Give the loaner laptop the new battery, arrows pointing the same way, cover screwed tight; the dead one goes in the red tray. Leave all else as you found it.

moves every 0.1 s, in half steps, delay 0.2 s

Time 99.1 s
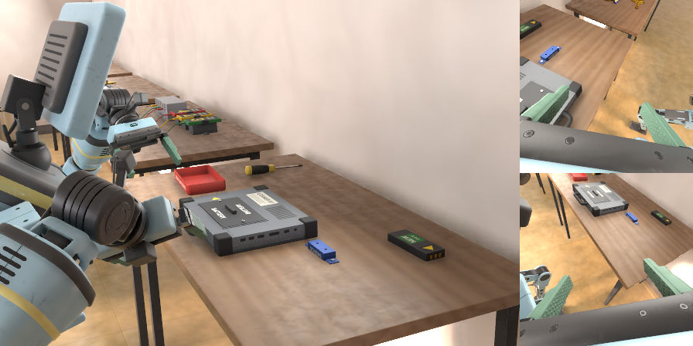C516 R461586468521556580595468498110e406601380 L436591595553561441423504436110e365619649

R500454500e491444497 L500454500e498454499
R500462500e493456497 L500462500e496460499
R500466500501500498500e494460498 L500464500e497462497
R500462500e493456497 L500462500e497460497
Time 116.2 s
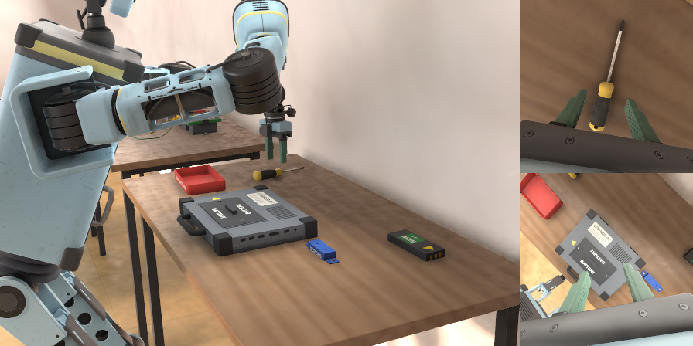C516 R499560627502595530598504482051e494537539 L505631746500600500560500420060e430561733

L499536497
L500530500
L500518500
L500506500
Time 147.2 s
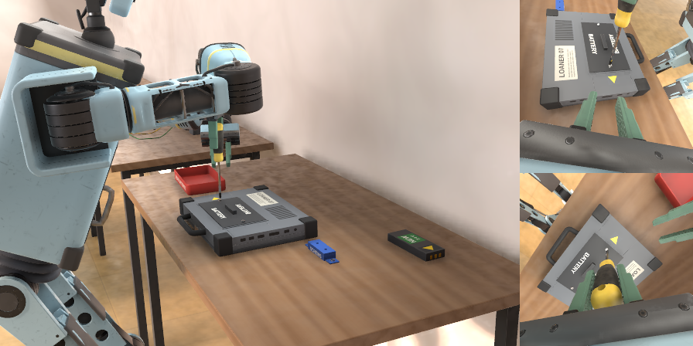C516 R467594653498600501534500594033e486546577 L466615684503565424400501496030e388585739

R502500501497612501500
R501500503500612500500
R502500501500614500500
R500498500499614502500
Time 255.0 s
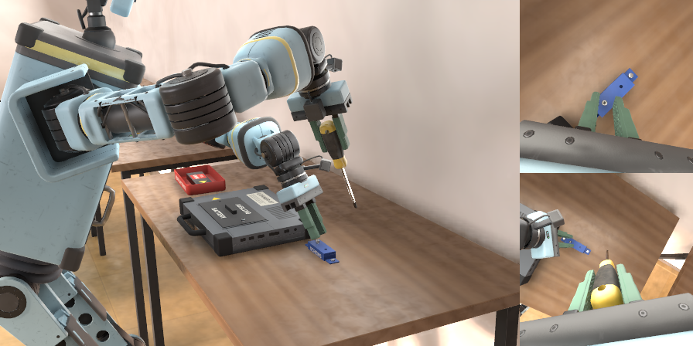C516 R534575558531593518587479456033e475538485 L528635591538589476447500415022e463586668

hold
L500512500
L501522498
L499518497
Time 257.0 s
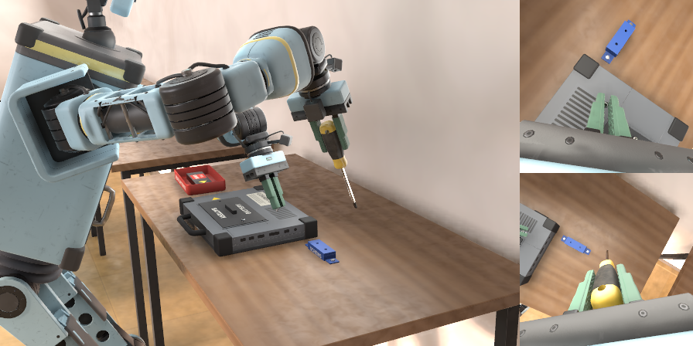C516 R534575558531593518587479456033e475538485 L504624618530588464428496431008e452585702

L412504587500522500500
L410506586503520499500e408474585
L412504582503518499500e405466578
L422506571503516499500
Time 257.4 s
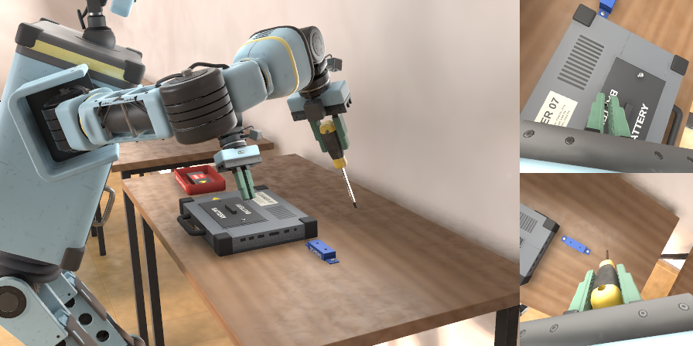C516 R534575558531593518587479456033e475538485 L483625639524588460417498445008e430582727

L436510557503512499500
L456516539503508499500
L475518523
L489512511
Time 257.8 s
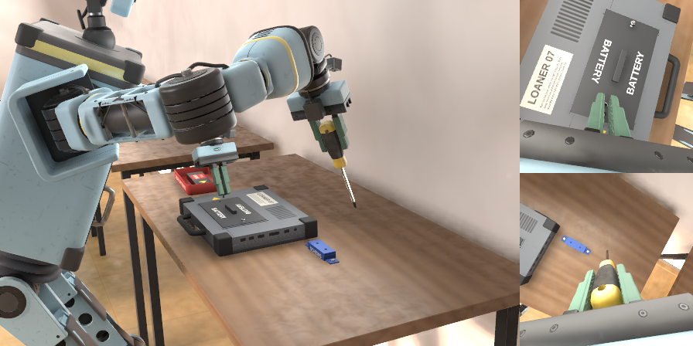C516 R534575558531593518587479456033e475538485 L469626651522589460412500452008e416577736

hold
hold
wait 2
L503504499
L503508499
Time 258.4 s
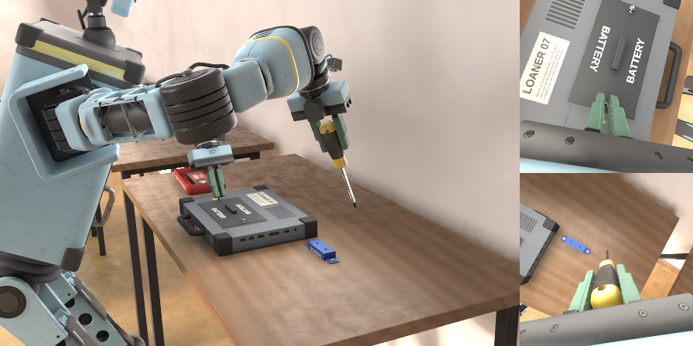C516 R534575558531593518587479456033e475538485 L467629653521589460412500453008e411576738

L502508501
L500506500
L499508502
L500500500
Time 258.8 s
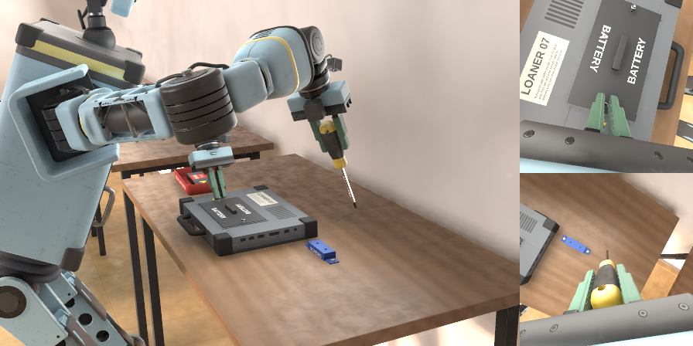C516 R534575558531593518587479456033e475538485 L467630653521589460412500453008e411577738

hold
hold
hold
hold
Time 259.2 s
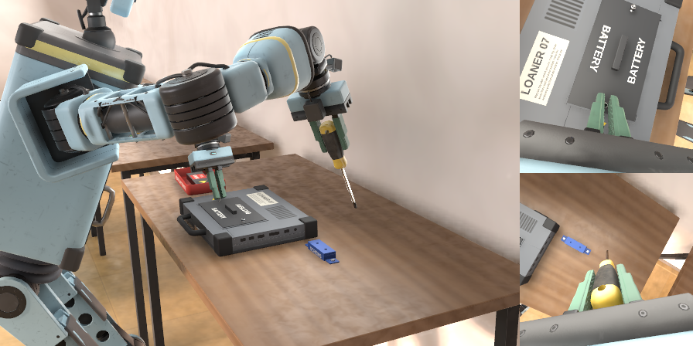C516 R534575558531593518587479456033e475538485 L467630653521589460412500453008e411577738

hold
hold
hold
L499498502
L499496502
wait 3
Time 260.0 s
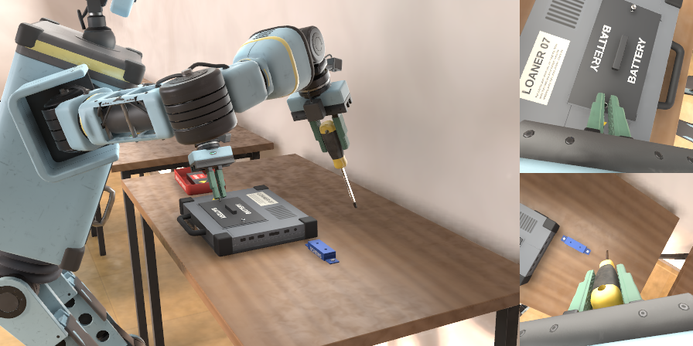C516 R534575558531593518587479456033e475538485 L467629653521589460412500453008e411577738

L500502500
L500504500
L500506500
L502508501
L502508501
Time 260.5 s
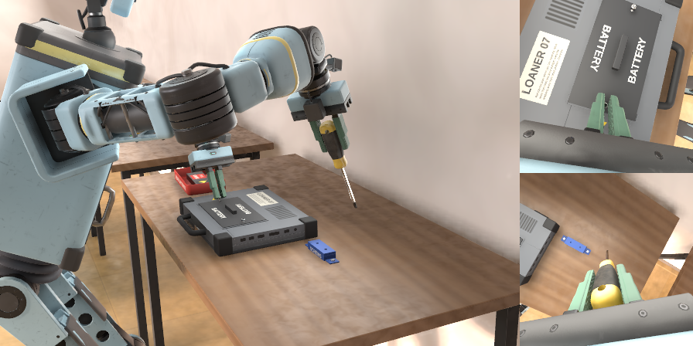C516 R534575558531593518587479456033e475538485 L467630653521589460412500453008e411577738

L500500500
hold
hold
hold
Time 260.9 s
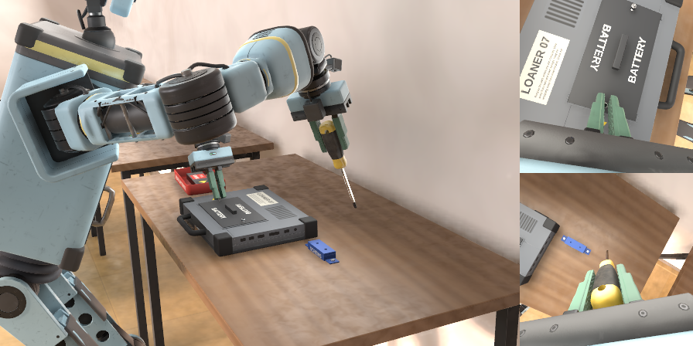C516 R534575558531593518587479456033e475538485 L467630653521589460412500453008e411577738

hold
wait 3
L499498502
L501496503
hold
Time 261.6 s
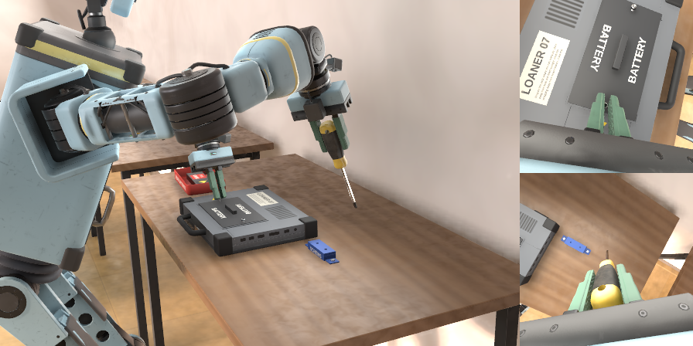C516 R534575558531593518587479456033e475538485 L467630653521589460412500453008e411577738

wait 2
L499502497
L496504499500502500500
L496506499
L498508499
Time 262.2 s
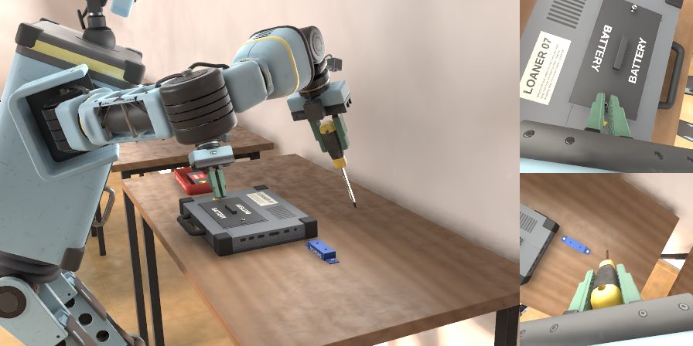C516 R534575558531593518587479456033e475538485 L467629653521589460412500453008e411577738

L500508500
L500506500
L500500500
hold
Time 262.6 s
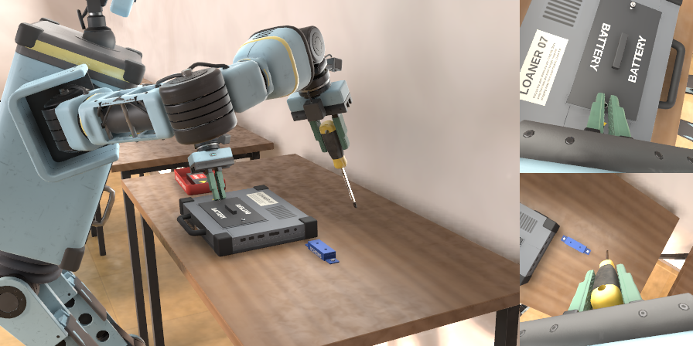C516 R534575558531593518587479456033e475538485 L467630653521589459411500454008e410577738

hold
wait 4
L500498500
hold
L500498500
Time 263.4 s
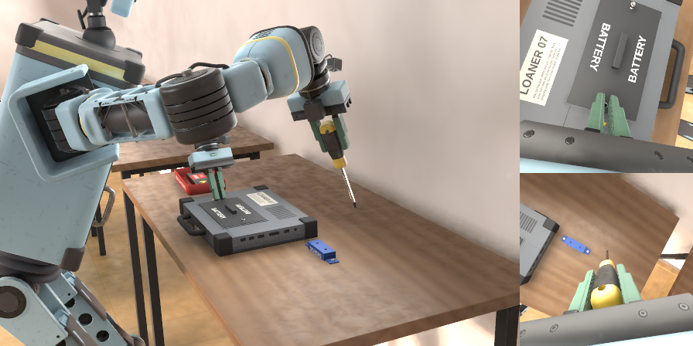C516 R534575558531593518587479456033e475538485 L467630653521589460411500454008e411577738

L499498502
hold
hold
hold
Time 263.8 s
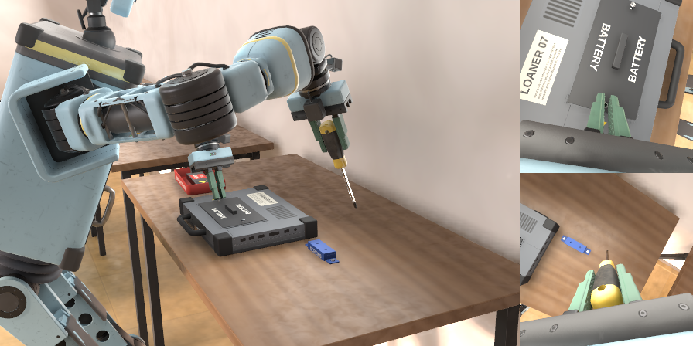C516 R534575558531593518587479456033e475538485 L467630653521589460411500454008e410577738

L503502499
L505504498
L504506500
L502506501
L500500500
hold
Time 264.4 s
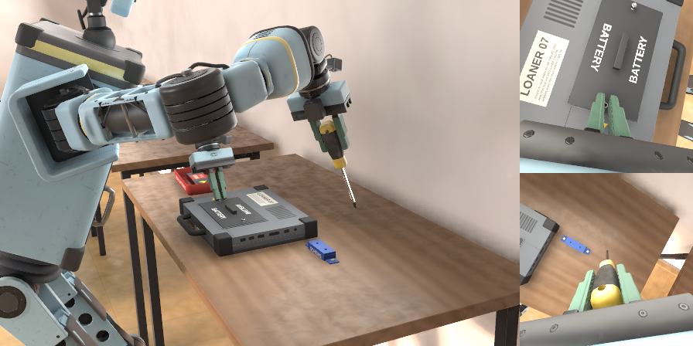C516 R534575558531593518587479456033e475538485 L468630653521589460411500454008e411577737

hold
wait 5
L500498500
hold
L500496500
